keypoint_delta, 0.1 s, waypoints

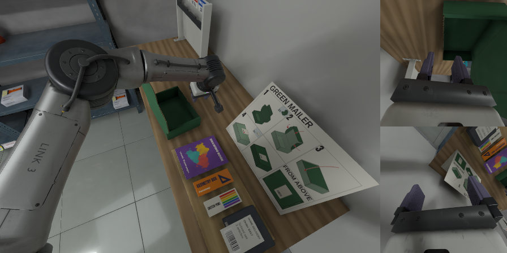R 428 169 -42, 0 100 0, -97 0 24, 94. L 39 457 451, -16 93 33, -94 -4 -34, 40. Base. Head 14 57. Camera 666, 0 84 54, 100 0 0

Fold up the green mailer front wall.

R500500500 L485588546487492508479488525 B500500500 E498500
